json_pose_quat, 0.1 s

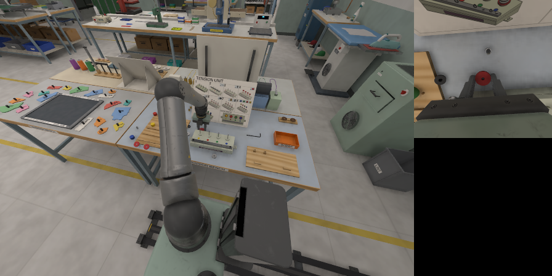R 158 -584 13, 0 0 -100, -100 -2 0, 36. Base. Camera -48 75 736, 16 -62 -77, -97 -25 0
{"arm": {"position": [0.158, -0.584, 0.013], "rotation": [0.001, -0.715, 0.699, -0.002], "gripper": 0.036}, "base": [0.000, 0.000, 0.000]}

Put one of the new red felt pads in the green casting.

{"arm": {"position": [0.157, -0.584, 0.019], "rotation": [0.000, -0.715, 0.699, -0.002], "gripper": 0.030}}
